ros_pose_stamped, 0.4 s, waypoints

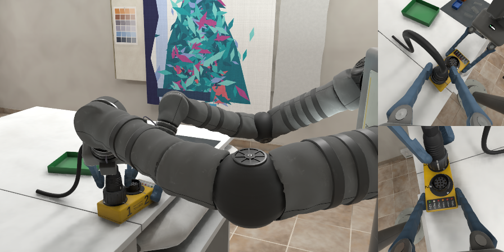R 647 -35 24, 24 57 -79, 92 -39 0, 74. L 691 48 94, 18 -61 -77, -96 -28 0, 47. Camera 379 835 487, 15 -94 -30, -99 -16 -1
right_pose: {position: {x: 0.6471, y: -0.0348, z: 0.0235}, orientation: {x: -0.789, y: -0.520, z: -0.272, w: 0.179}}
right_gripper: {position: 0.0744}
left_pose: {position: {x: 0.6910, y: 0.0483, z: 0.0939}, orientation: {x: 0.753, y: -0.563, z: 0.272, w: 0.203}}
left_gripper: {position: 0.0472}

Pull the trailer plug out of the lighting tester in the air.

right_pose: {position: {x: 0.6471, y: -0.0348, z: 0.0235}, orientation: {x: -0.790, y: -0.520, z: -0.272, w: 0.177}}
right_gripper: {position: 0.0646}
left_pose: {position: {x: 0.6910, y: 0.0486, z: 0.0889}, orientation: {x: 0.730, y: -0.592, z: 0.266, w: 0.216}}
left_gripper: {position: 0.0073}
